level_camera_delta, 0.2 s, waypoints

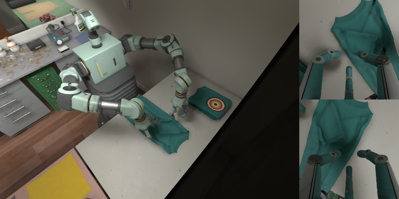R -52 796 412, 21 98 5, -70 19 -68, 48, tips 0 -32 147, 28 16 146, -28 16 147. L 121 800 508, -7 98 -19, -73 -18 -66, 48, tips 0 32 147, 28 -16 147, -27 -16 147. Base. Camera 901, -4 78 62, 100 6 0

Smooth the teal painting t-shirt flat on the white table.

R450493547503500505505t500498500i503502500m497502500 L476491528504500502505t500502500i501499500m497498500 B500500500
